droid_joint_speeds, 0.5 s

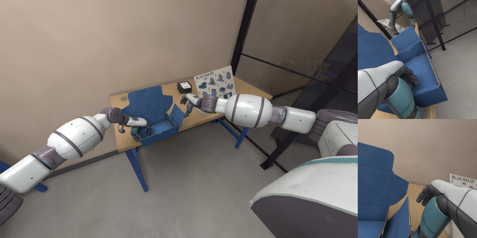R joints 53 68 -58 110 20 -42 85, 730 -359 139, 40 25 -88, 90 -28 33, 87, tips 21 4 153, 29 111 155, 6 111 154. L joints 71 25 -74 79 81 -54 -30, 721 -54 23, 0 0 -100, -26 96 0, 63, tips 22 -17 153, 30 -101 155, 6 -100 155. Torso joints 556. Base. Head -25 42. Camera 118 -35 664, 68 -31 -67, -42 -91 0

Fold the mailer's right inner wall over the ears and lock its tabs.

[0.26, -0.08, -0.16, -0.06, 0.53, 0.05, -0.45, 0.29, 0.000, 0.000, 0.000, 0.000, 0.000, 0.000, 0.000, 0.000, 0.000, 0.00, 0.00, 0.00, 0.00, 0.00, 0.00, 0.00, 0.47, 0.000, 0.000, 0.000, -0.003, 0.005, 0.000, 0.000, 0.000, 0.000, 0.000, 0.000, 0.000, 0.000, 0.00, 0.00]
